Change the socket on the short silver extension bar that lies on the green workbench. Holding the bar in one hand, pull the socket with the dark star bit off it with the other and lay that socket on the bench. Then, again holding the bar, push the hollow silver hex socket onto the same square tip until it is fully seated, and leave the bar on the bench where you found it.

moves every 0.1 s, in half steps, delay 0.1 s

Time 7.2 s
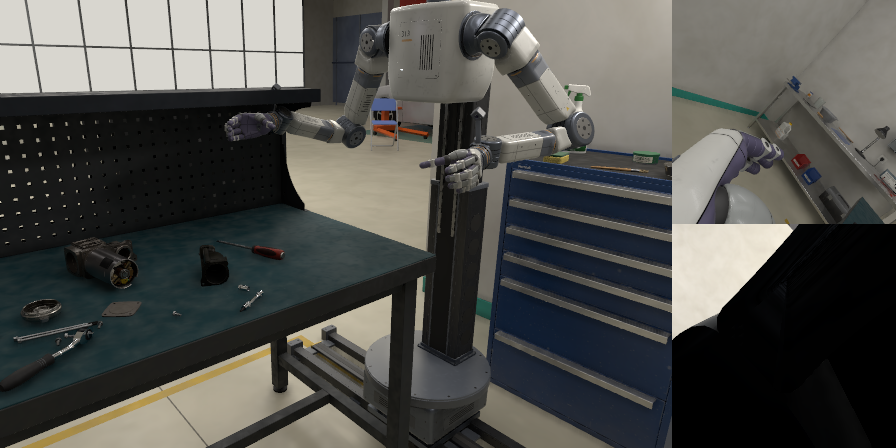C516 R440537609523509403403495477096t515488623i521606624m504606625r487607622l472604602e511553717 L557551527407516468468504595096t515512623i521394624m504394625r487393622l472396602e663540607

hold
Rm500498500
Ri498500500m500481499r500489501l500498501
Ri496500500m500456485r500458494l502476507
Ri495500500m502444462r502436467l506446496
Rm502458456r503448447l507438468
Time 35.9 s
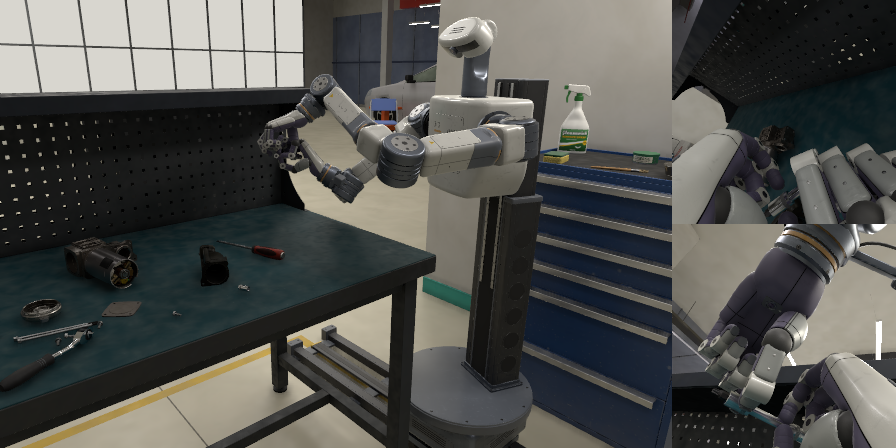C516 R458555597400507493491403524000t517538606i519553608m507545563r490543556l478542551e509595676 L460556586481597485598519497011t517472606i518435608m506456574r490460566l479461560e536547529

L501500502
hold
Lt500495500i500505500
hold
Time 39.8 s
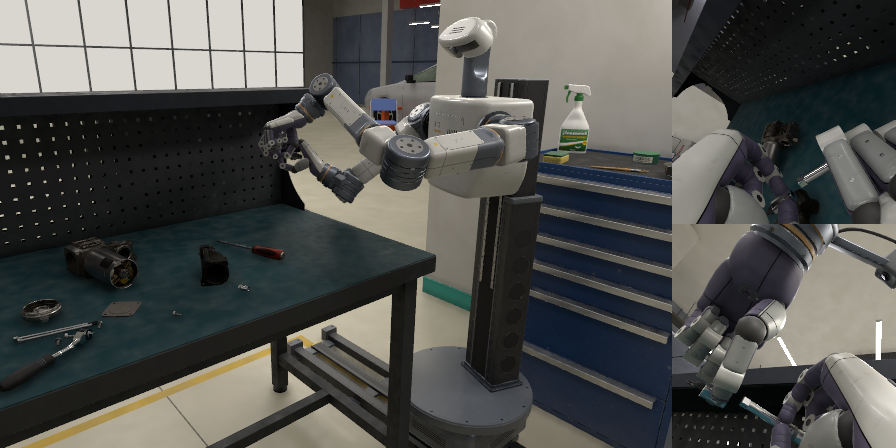C516 R458555597400507493491403524000t520538606i519553608m507545563r490543556l478542551e509595676 L460555579481597484598518497000t521463605i519444608m506455563r490457556l478459551e538547525

L500496485t498484490i504518488r500499498l500499498
L500496485t498489493i503514491
L499498487t499489493r499500500
L500498489i503513491m500500501l500500501
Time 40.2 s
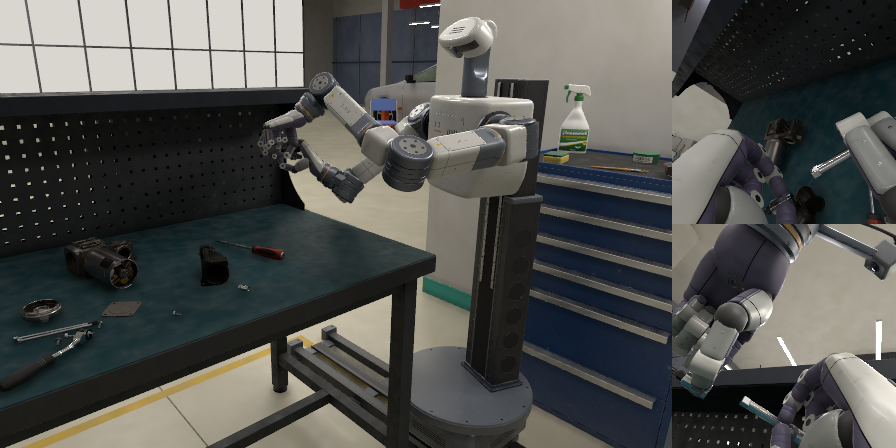C516 R458555597400507493491403524000t520538606i519553608m507545563r490543556l478542551e509595676 L460554576481597484598519497000t518464606i519444608m506454561r490456554l478458549e539547523

hold
hold
hold
L499498478t500490495i503511493
L500502459503498501500t499491495i502510494
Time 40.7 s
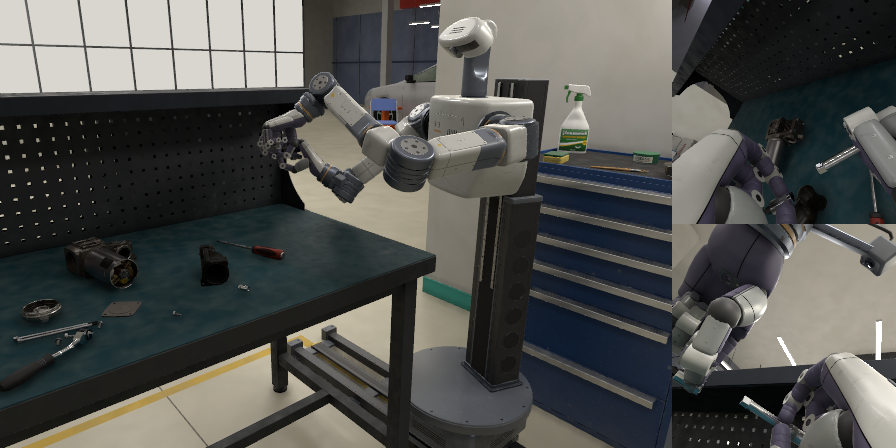C516 R458556597400507493491403524000t520538606i519553608m507545563r490543556l478542551e509595676 L460554575481597484598519497000t518464606i519444608m506454562r489456555l477458550e540547522

L501528447511488504500t499492496i502509495
L504556448517478510500t500493496e535550461
L506570447520472511500t500493497i502508495m500501501e540556461
L508572442519468509500e541554465
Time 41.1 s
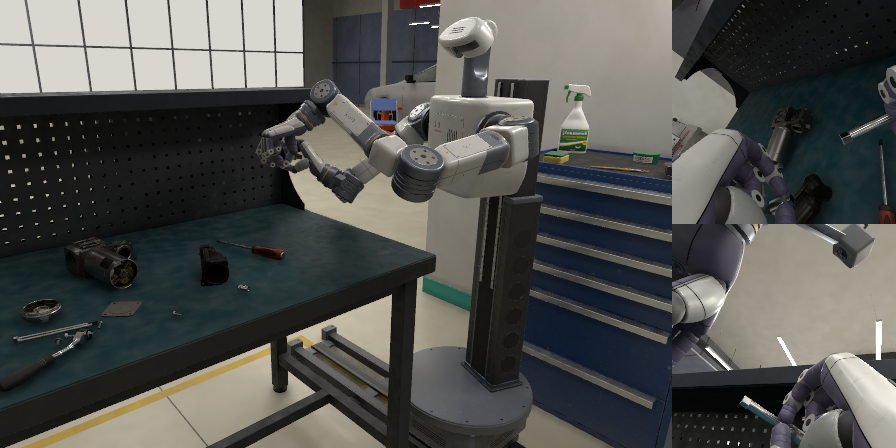C516 R458556597400507493491403524000t520538606i519553608m507545563r490543556l478542551e509595676 L460560565479597489597522506001t517465606i519444608m506454562r489456555l477458550e545553516

L510570437517468508500t500494497
L512566436514468507500i501507496
L515566433513466505500t501494497
L518566431511466504500
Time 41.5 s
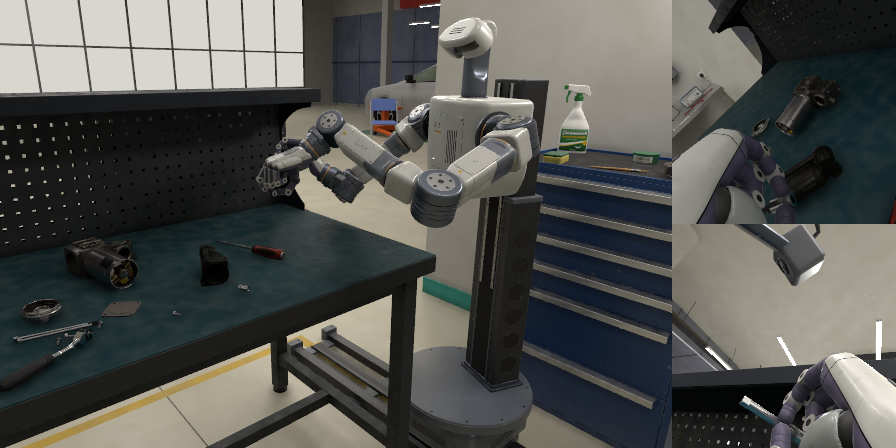C516 R458555597401507493491403524000t520538606i519553608m507545563r490543556l478542551e509595676 L462575552474597496591526532001t517465606i520444608m506455563r489456555l477458550e555565509

L523568431508464503500i500507496
L525568432508464503500
L527568432506464499500e538528486
L525568432503464497500e532522488
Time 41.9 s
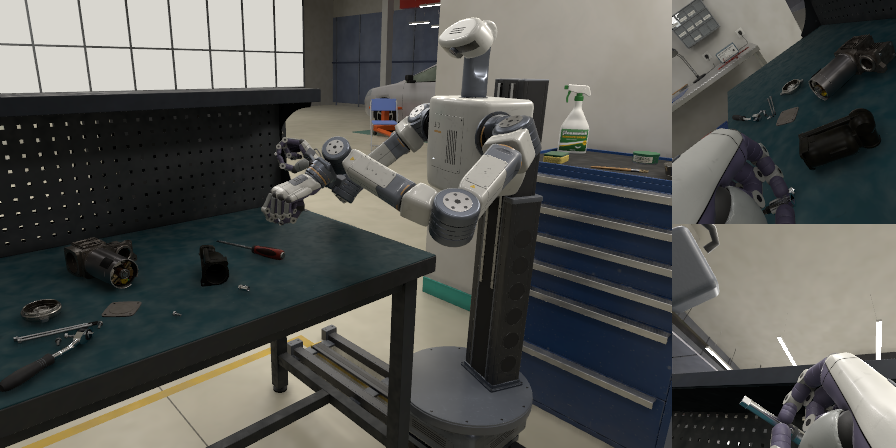C516 R458555597400507493491403524000t520538606i519553608m507545563r490543556l478542551e509595676 L466589538472596497579525556001t517465606i519444608m506455563r489456555l477458550e564574505

L516570441503470488500e514516498
L504570455506478478500t501493497
L490564472507488471500
L479556487508496468500
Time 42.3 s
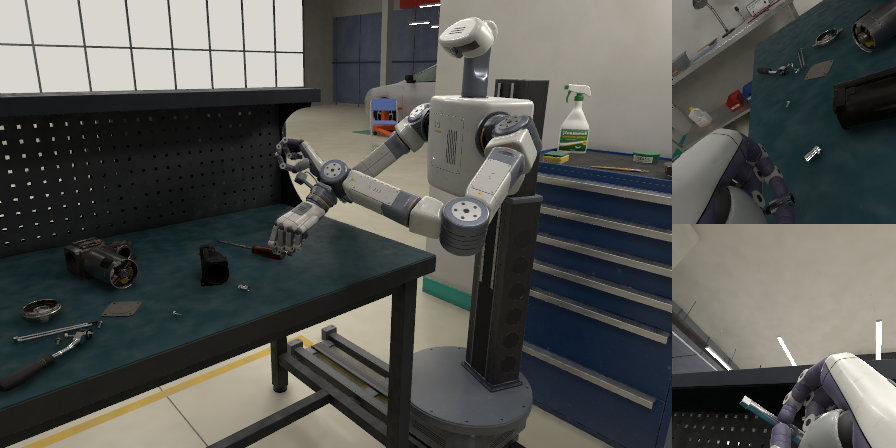C516 R458556597400507493491403524000t520538606i519553608m507545563r490543556l478542551e509595676 L470604525481598495566516573000t517465606i519444608m506455563r489456555l477458550e567577504

Rt500514493i503485488 L481546497507500475500t501492496i502508495
L491540499504500485500t501491495i502510494
L497530499t502490495
L499520498
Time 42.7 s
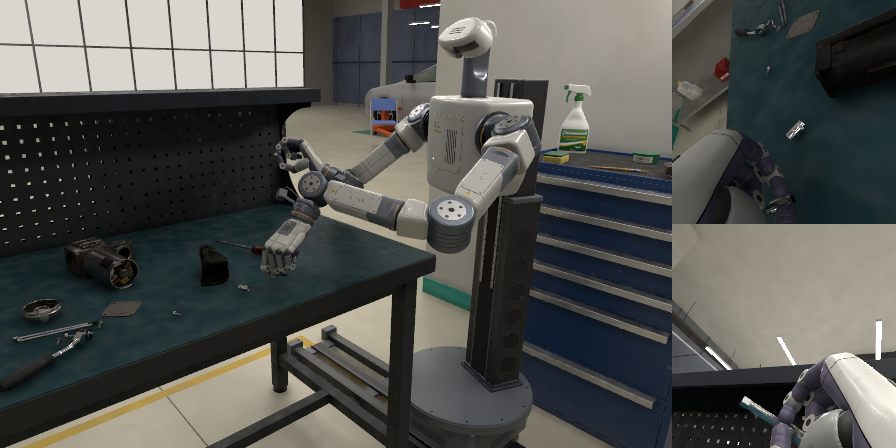C516 R458556597400507493491403524000t519538606i519553608m507545563r490543556l478542551e509595676 L468615523499600500567500575000t517465606i519444608m506455563r489456555l477458550e562578510

L498510501
hold
hold
hold
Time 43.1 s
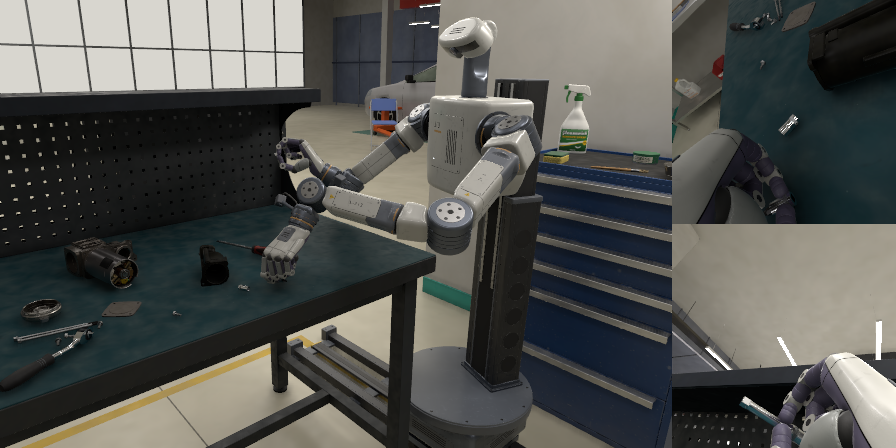C516 R458555597400507493491403524000t519538606i519553608m507545563r490543556l478542551e509595676 L467618523500600500566500575000t518465606i519444608m506455563r489456555l477458550e562579510

L502500499
L502504499
L502510499
L500512500
L500512500
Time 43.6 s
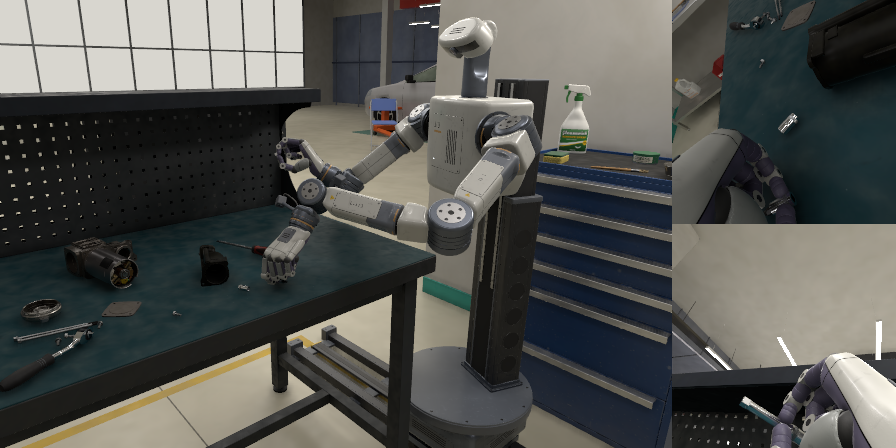C516 R458555597400507493491403524000t519538606i519553608m507545563r490543556l478542551e509595676 L468619523500600500566500575000t518465606i519444608m506455563r489456555l477458550e562580510

L500500500t501489495i502511493
Lt502488494i503512492
Lt501488494
hold
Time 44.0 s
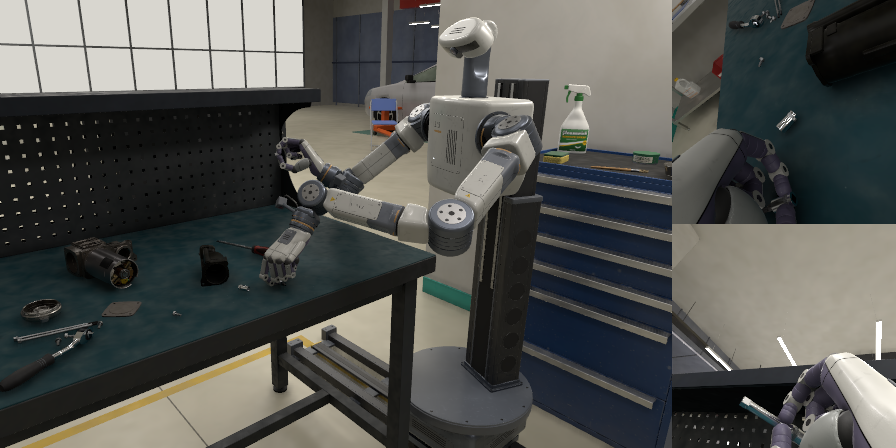C516 R458556597400507493491403524000t519538606i519553608m507545563r490543556l478542551e509595676 L468620523500600500566500575000t517465606i522445608m506455563r489456555l477458550e562580510

hold
hold
Lt501490495i502510494
Lt501496498i501504498
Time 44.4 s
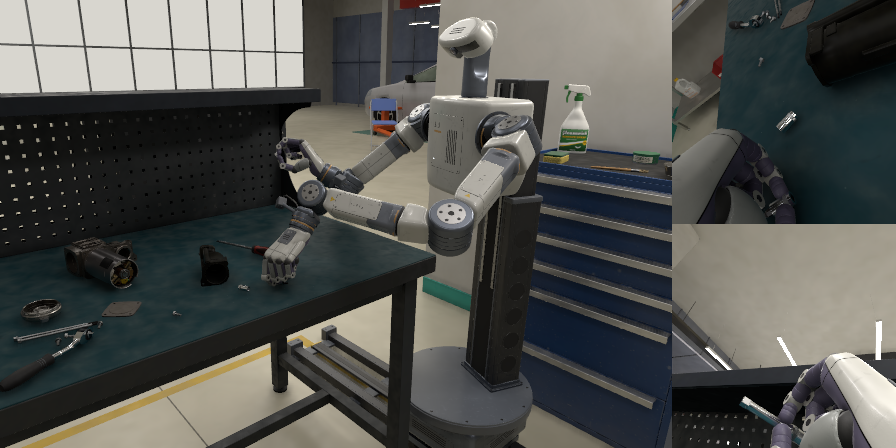C516 R458555597400507493491403524000t519538606i519553608m507545563r490543556l478542551e509595676 L468620523500600500566500575000t517465606i519445608m506455563r489456555l477458550e562580510

Lt500501500i500499500
Lt500503501i500497500
Lt500505501i500495500
Lt500509501i499491499m500501505r500502503l501502502
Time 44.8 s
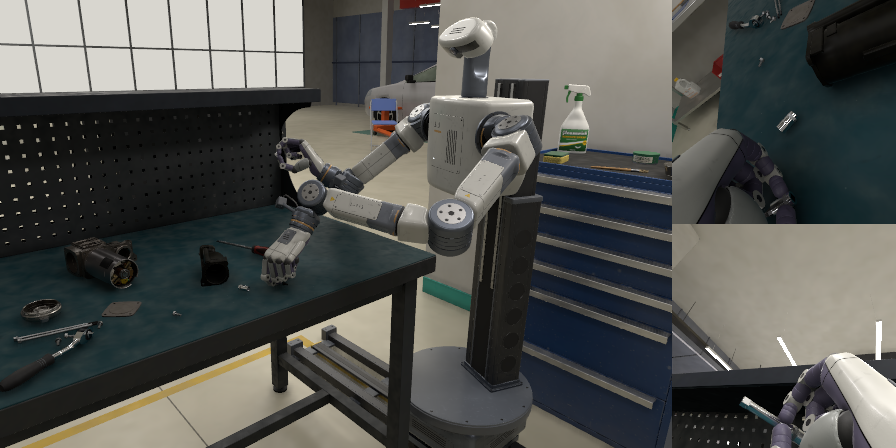C516 R458555597400507493491403524000t519538606i519553608m507545563r490543556l478542551e509595676 L468619523500600500566500575004t517467606i519442608m506455563r489456555l477458550e562580510

Lt500506500m500500506r501504505l501502505
Lt500501500i499496500m500500506r500502504l501502506
Lm500500506r501502504l501501505
Lm500501505r500500506l500500503
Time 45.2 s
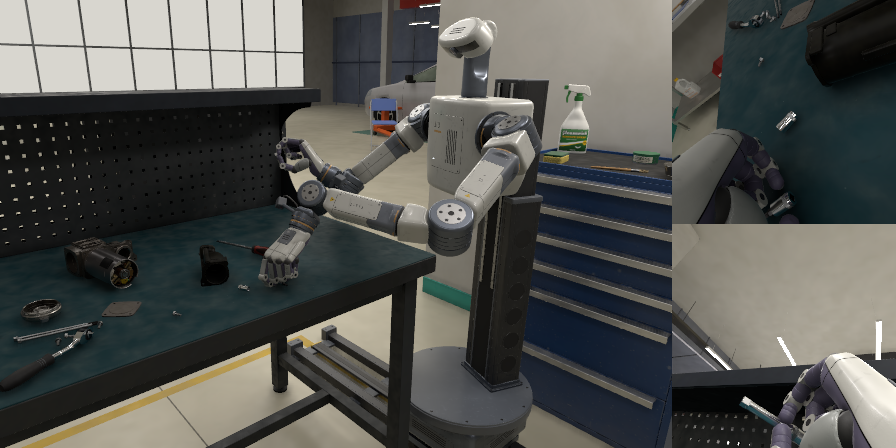C516 R458555597400507493491403524000t519538606i519553608m507545563r490543556l478542551e509595676 L468620523500600500566500575013t517473607i518434607m506456569r490459560l478460555e562580510

Ll500500502
Lm500500502l500500502
Ll501501502
L500498500r500500501
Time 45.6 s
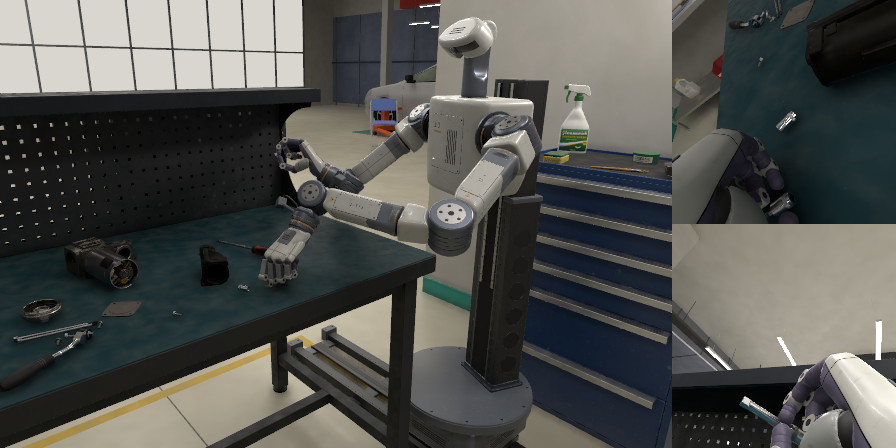C516 R458555597400507493491403524000t519538606i519553608m507545563r490543556l478542551e509595676 L468620523500600500566500575011t517472607i517434608m506457574r490460565l478460559e562580510

L500490500
L497478499
L489468496499494498500
L477464492499488498500
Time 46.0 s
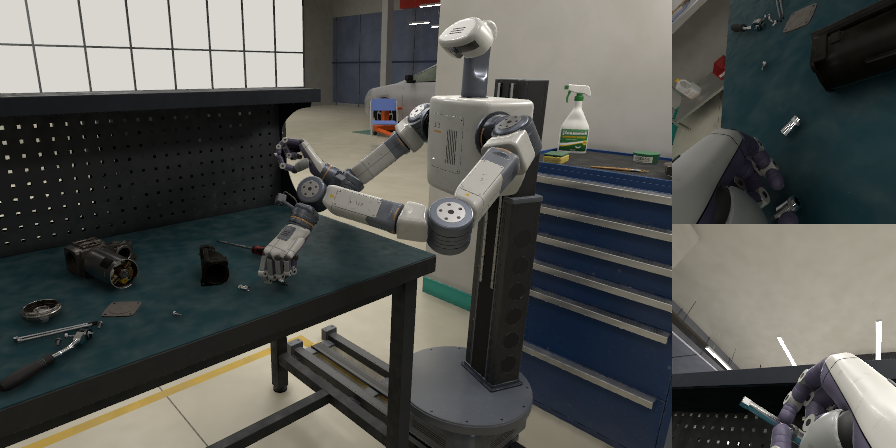C516 R458555597400507493491403524000t519538606i519553608m507545563r490543556l478542551e509595676 L467616523500600500566500575011t517471607i517434608m506456574r490460566l479461560e562579510

L455476487500480500500
L435494480500472500500
L432504479500470500500
L445506483500474500500
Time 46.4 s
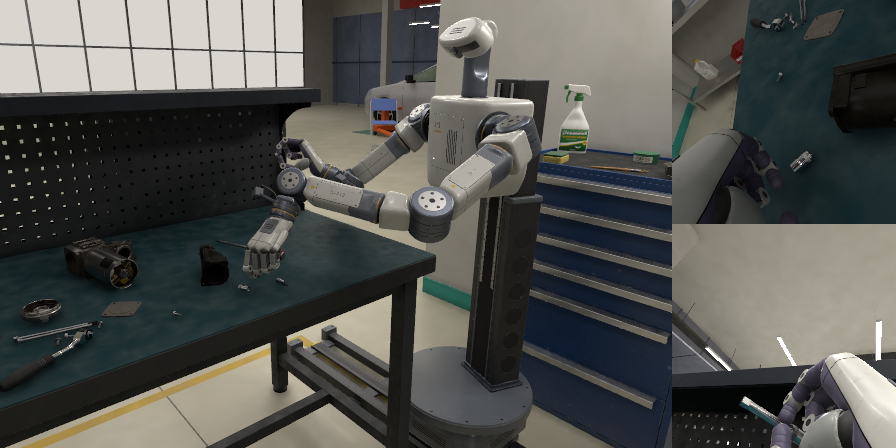C516 R458555597400507493491403524000t519538606i519553608m507545563r490543556l478542551e509595676 L457613520501600500553499585011t517471607i517434608m506456574r490460566l479461560e552575517

L459504485498480501500
L472502490498486501500
Rt499513493 L487500495
hold
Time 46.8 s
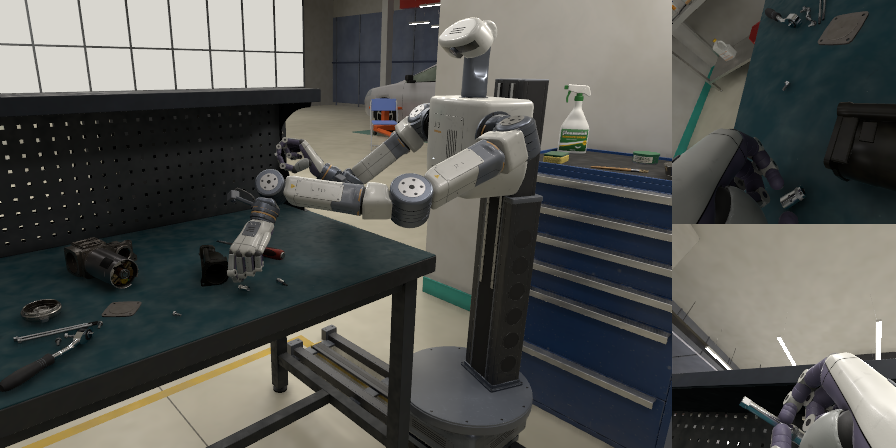C516 R458555597400507493491403524000t519538606i519553608m507545563r490543556l478542551e509595676 L449613517501600500541500591011t517471607i517434608m506456574r490460566l479461560e543569527

hold
hold
L500502500
L499504498
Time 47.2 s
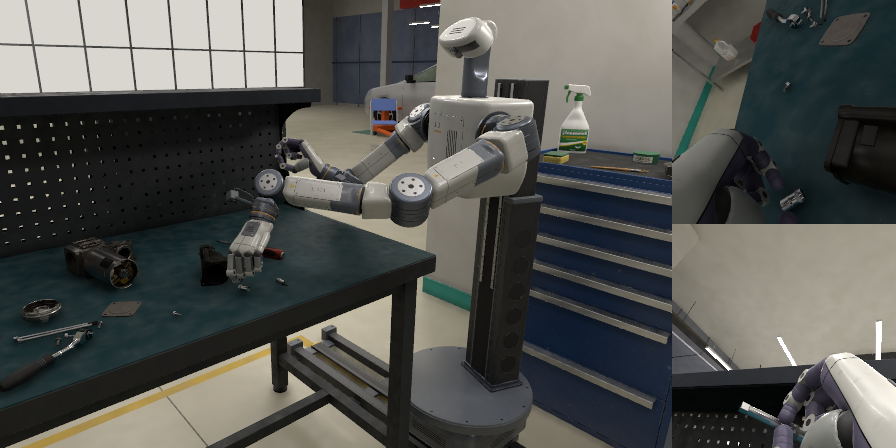C516 R458555597400507493491403524000t517538606i519553608m507545563r490543556l478542551e509595676 L449613517501600500541500591011t517471607i517434608m506456574r490460566l479461560e542569528

L499508494
L499510494501502502500
L499510494
L499510494
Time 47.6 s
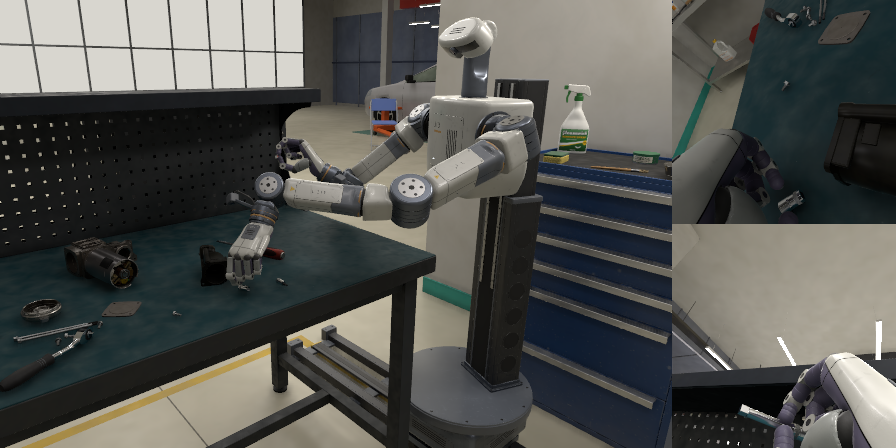C516 R458556597400507493491403524000t517538606i519553608m507545563r490543556l478542551e509595676 L449615516500600500542500591011t517471607i517434608m506456574r490460566l479461560e543570528

L499510494500502500500
L499510494
L499510494
L501512497
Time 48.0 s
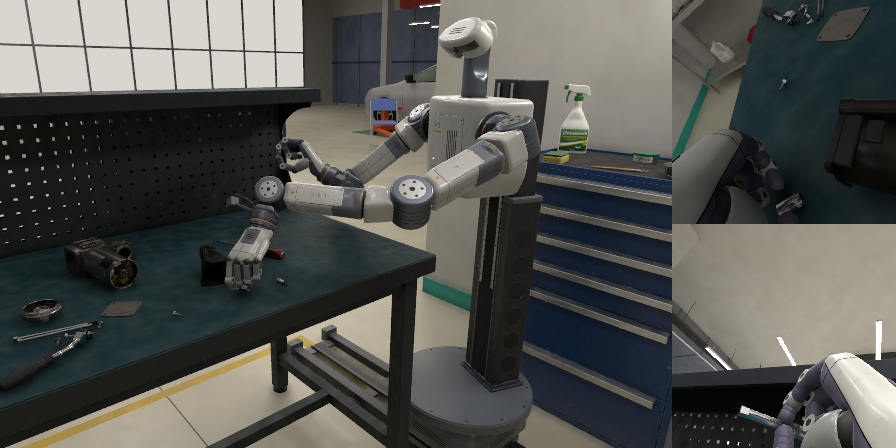C516 R458555597400507493491403524000t517538606i519553608m507545563r490543556l478542551e509595676 L448617514500600500543500590011t517471607i517434608m506456574r490460566l479461560e543571528

L500512500
L500512500
L500510500
L500512500
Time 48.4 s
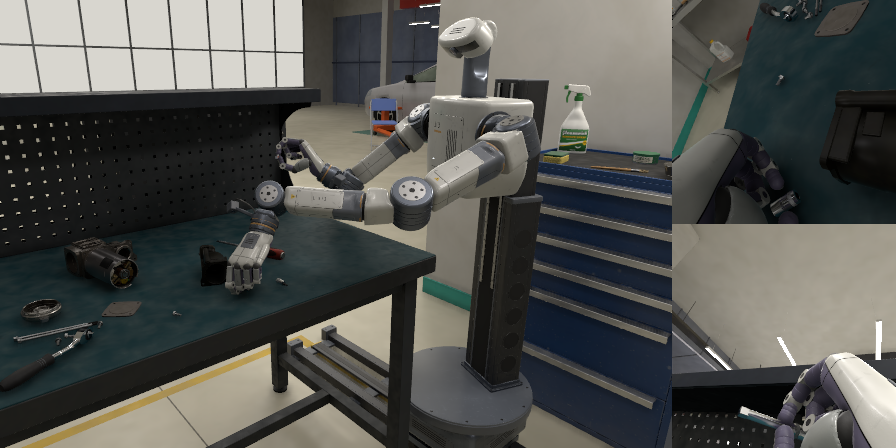C516 R458555597400507493491403524000t516538606i519553608m507545563r490543556l478542551e509595676 L449620514500600500543500590011t517471607i517434608m506456574r490460566l479461560e543571528

L500512500
L500500500
Rt503513494
hold
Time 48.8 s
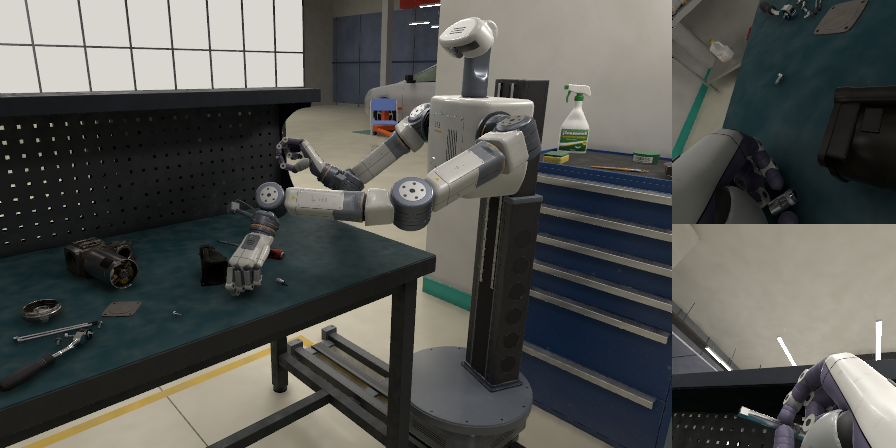C516 R458555597400507493491403524000t516538606i519553608m507545563r490543556l478542551e509595676 L449620514500600500543500590011t517471607i517434608m506456574r490460566l479461560e543572528

hold
hold
Li500499501
L500500500t500495500i500504501
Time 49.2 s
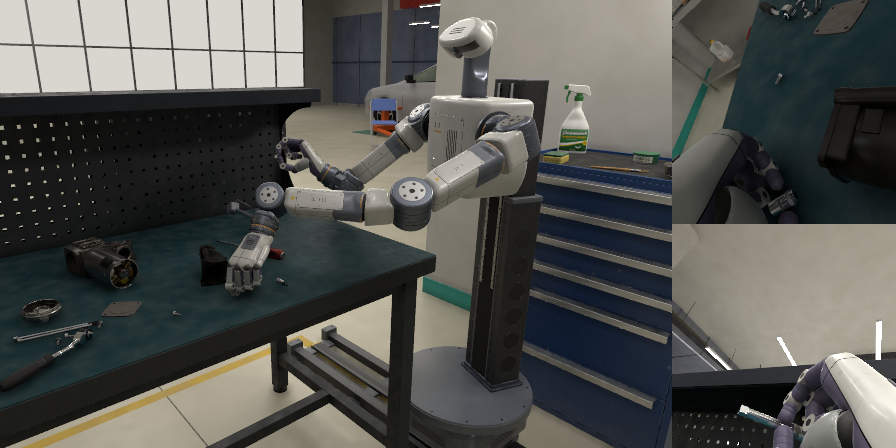C516 R458555597400507493491403524000t517537606i519553608m507545563r490543556l478542551e509595676 L449620514500600500543500590011t517471607i518435607m506456574r490460566l479461560e543572528

hold
Li501505500
Li501506500
Lt500499500i501506500
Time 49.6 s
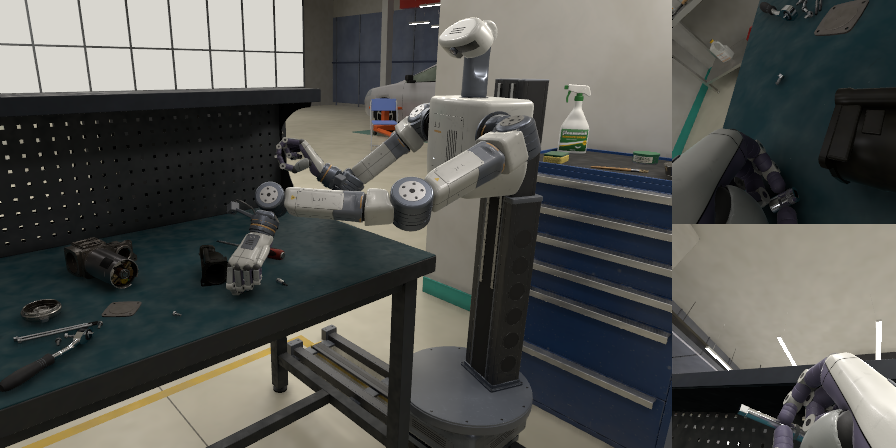C516 R458555597400507493491403524000t517537606i519553608m507545563r490543556l478542551e509595676 L449620514500600500543500590005t518467607i518439608m506456574r490460566l479461560e543572528

Lt500501500i500501500
Lt500499498i500503498m500500499r500500499l500500499
Lt501494496i501506496m500500497r500500497l500500497
Lt502490495i502509495l501500497
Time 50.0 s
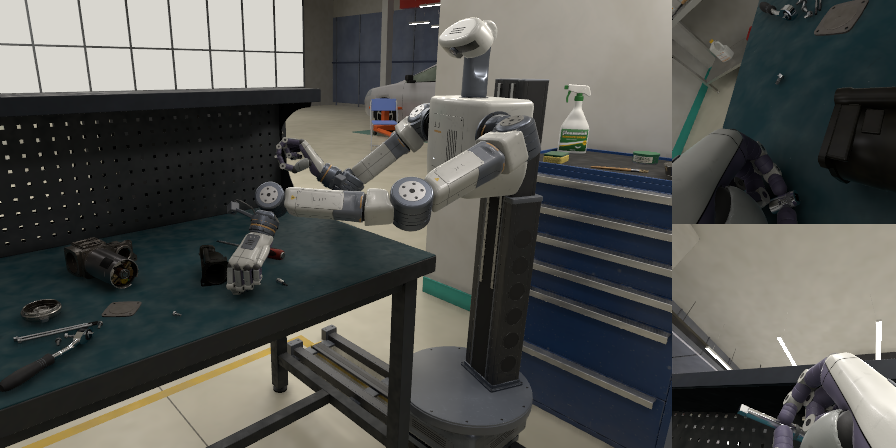C516 R458555597400507493491403524000t517537606i519553608m507545563r490543556l478542551e509595676 L449620514500600500543500590004t517467606i518441608m506456573r490460566l479461559e543572528

Lt501495497i501505497m500500497r500500497
Lt501493498i501506498m500500497r500500497l501499497
Lt500495499i500505499m500500497
Lt500496499i500504499m500500497r500500497
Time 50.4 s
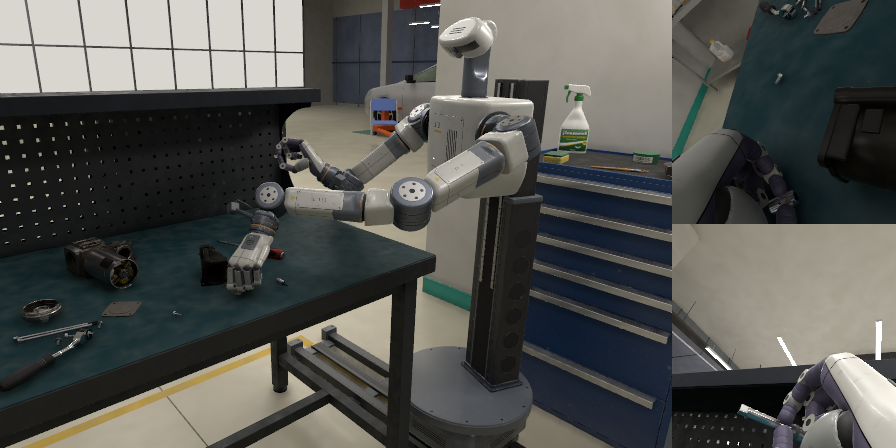C516 R458555597400507493491403524000t517537606i519553608m507545563r490543556l478542551e509595676 L449620514500600500543500590002t518466606i519443608m506456569r490460561l479460555e543572528

L500498500m500500497r500500497l500500498
L500486500m500500497l500500498
L501470502500502500500m500500497r500499497l500500498
L499450509500506500500t500495498i501505497m500500497l500499498
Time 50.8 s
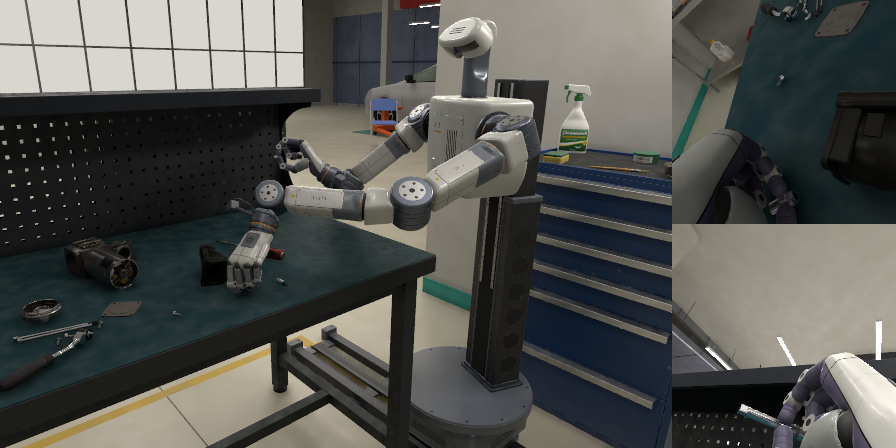C516 R458556597400507493491403524000t517537606i519553608m507545563r490543556l478542551e509595676 L449618514500600500543500590001t518465606i518443608m506456566r490460559l479460553e543571528

L498436520502512499500
L498432540504522500500
L499432557504532500500m500499499r499499499l500499499
L500432565502538499500
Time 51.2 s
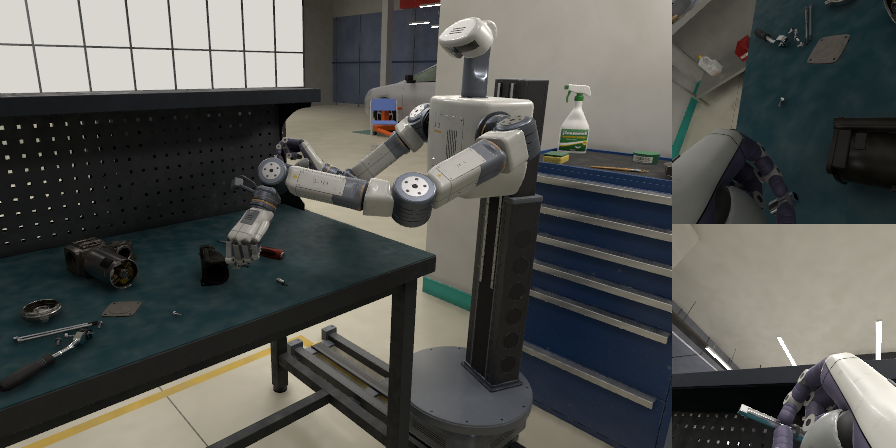C516 R458556597400507493491403524000t517537606i519553608m507545563r490543556l478542551e509595676 L448603522500600502557498582001t518465606i518443608m507456563r490459557l478459551e544568524

L503430562501538497500
Rt503514492 L505428561501536497500r500498499e500474489
L508424560499536498500
L513424560499538498500
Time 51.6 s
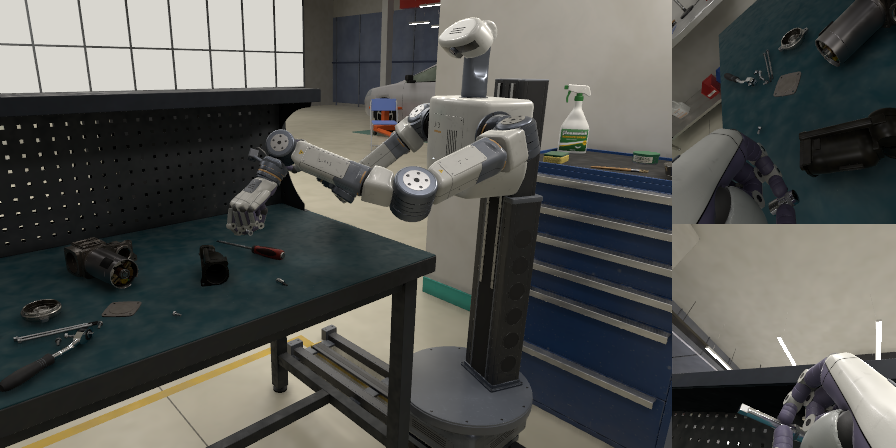C516 R458556597400507493491403524000t518537606i519553608m507545563r490543556l478542551e509595676 L449590534501600502575498567002t518465606i518443608m506455563r490457556l478458551e543565523

L515428559497538499500
L516432556495536498500
L517432556495536498500i501506497
L519434555495538498500
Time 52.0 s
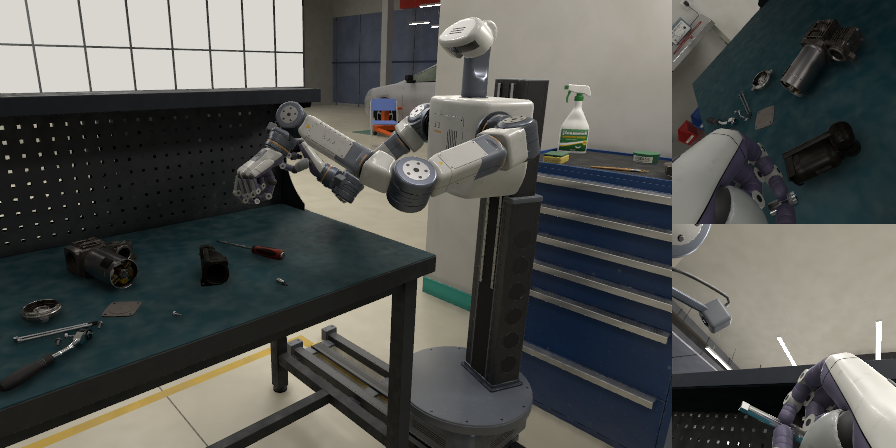C516 R458555597400507493491403524000t518537606i519553608m507545563r490543556l478542551e509595676 L452574546503600498590499544001t518465606i519443608m506455563r490457556l478458550e542559522

L520438552492536497500
L522440551490536498500
L524442551488536498500e493464503
L525446552488534498500e493460503
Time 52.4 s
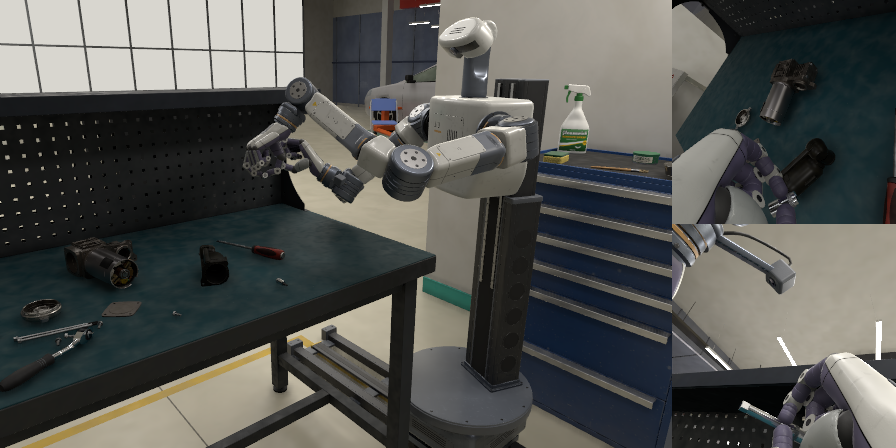C516 R458555597400507493491403524000t518537606i519553608m507545563r490543556l478542551e509595676 L457561557503600490598499518001t518465606i519444608m506455563r490457556l478458550e540553524

L522454556491530499500e493452503
L515476555495518498500e493452505
L505492548497508499500t501495498e496466506
L500504535e494486511
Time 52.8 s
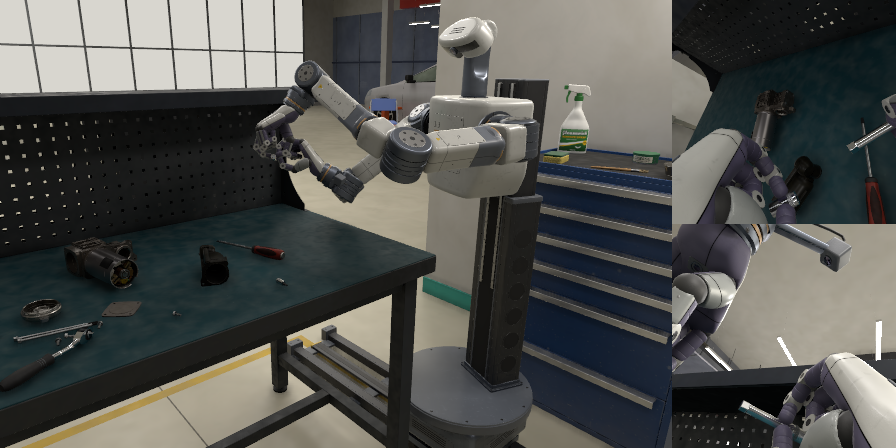C516 R458555597400507493491403524000t518537606i519553608m507545563r490543556l478542551e509595676 L461553569501599484600499500001t518465606i519444608m506455563r490457556l478458550e538543524

L499504522502500499500e497498508
L500502511e496496506
hold
hold
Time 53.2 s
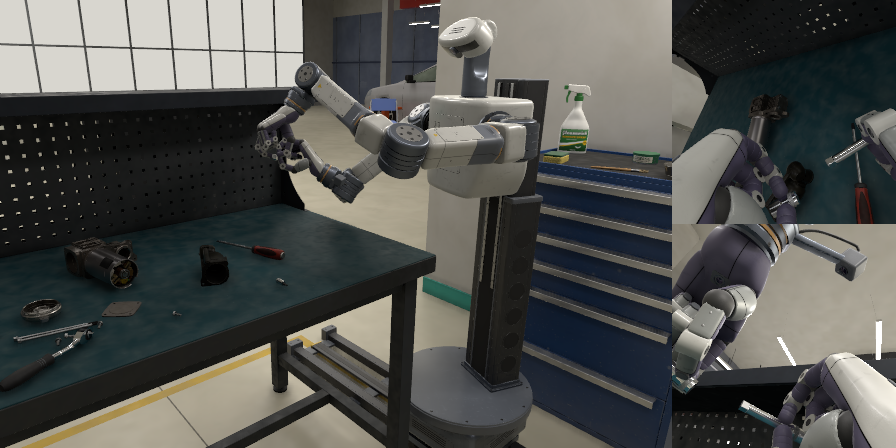C516 R458556597400507493491403524000t518537606i519553608m507545563r490543556l478542551e509595676 L460554573501599484600499500001t518465606i519444608m506455563r490457556l478458550e537541526

hold
L498500505507500497500
L496500511515502494500
L494500516521502489500
L493498518527502486500
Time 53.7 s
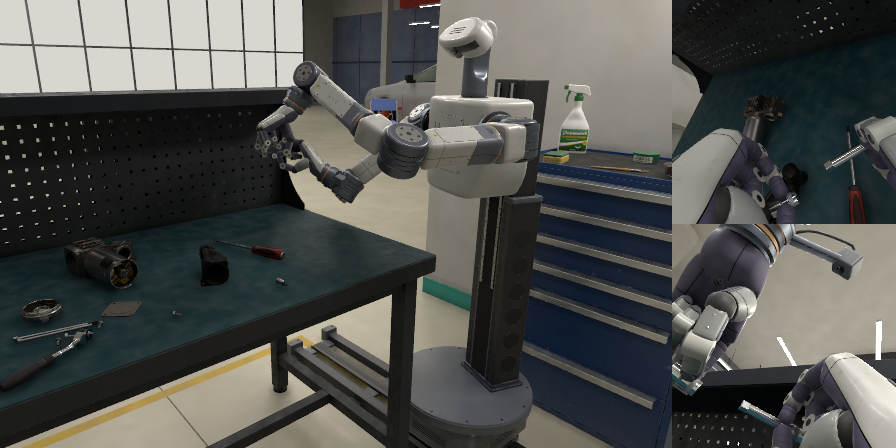C516 R458555597400507493491403524000t518537606i519553608m507545563r490543556l478542551e509595676 L460554574503599489600496499001t518465606i519444608m506455563r490457556l478458550e537541527

L492500521525502487500
L495502519518502490500
L498502516
L501502513
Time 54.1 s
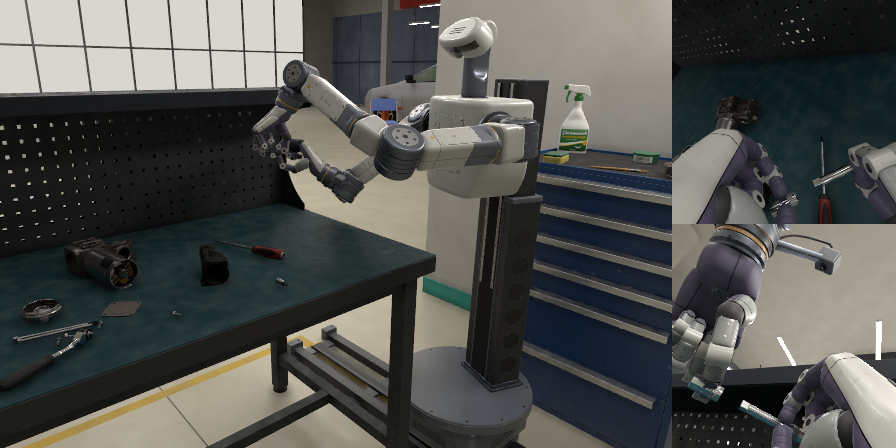C516 R458556597400507493491403524000t518537606i519552608m507545563r490543556l478542551e509595676 L459554579512599506599488497001t518465606i519444608m506455563r490457556l478458550e535543530

L501500508
L500500504
hold
hold
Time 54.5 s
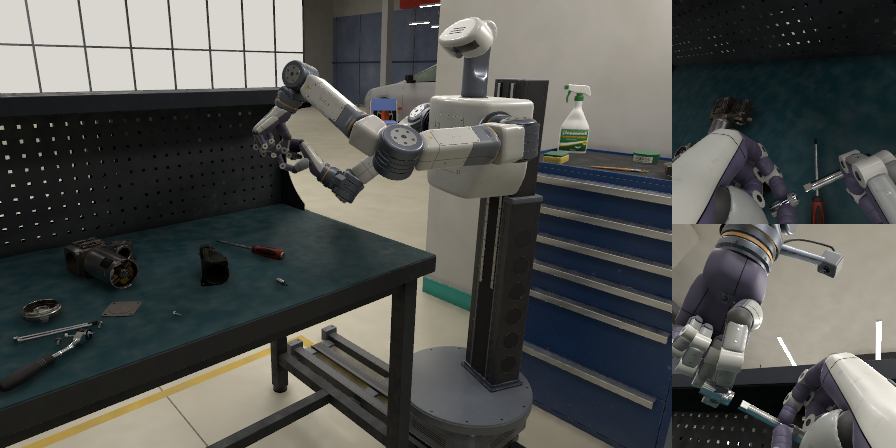C516 R458555597400507493491403524000t518537606i519552608m507545563r490543556l478542551e509595676 L459554581513599507599487496001t518465606i519444608m506455563r490457556l478458550e535543531

L500500500
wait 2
L501496506488498503500
L502494510476496506500
L504494514475492507500
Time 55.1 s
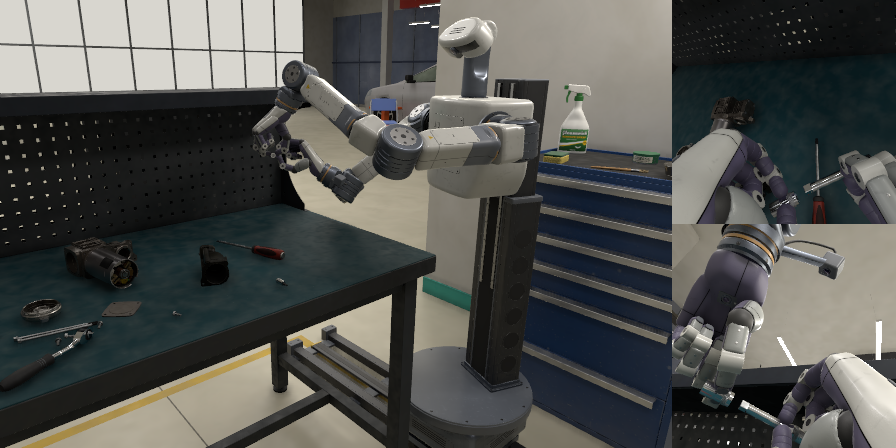C516 R458556597400507493491403524000t518537606i519552608m507545563r490543556l478542551e509595676 L459554581512599504599488497001t518465606i519444608m506455563r490457556l478458550e535542532

L503498512479488507500
L501500508488490503500
L500500504
L499502503
